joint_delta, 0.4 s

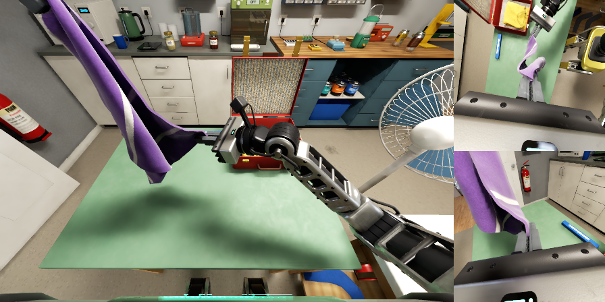R joints 30 23 -44 122 -131 51 -11, 415 69 244, 39 86 -33, 92 -37 11, 3. L joints 123 56 -75 92 -55 109 -38, 379 233 513, 11 -36 -93, -99 0 -12, 3. Torso joints 456. Base. Head 0 49. Camera 118 0 527, 66 0 -75, 0 -100 0

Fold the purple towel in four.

R574530497525557606504498 L482558504556471485474498 B500500500
